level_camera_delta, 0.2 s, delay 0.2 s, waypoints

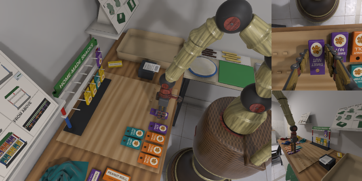R 182 983 666, 3 100 -1, -30 0 -95, 45. Base. Camera 1832, 2 76 65, 100 -2 0

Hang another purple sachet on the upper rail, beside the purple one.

R406466548515505537490 B499500500
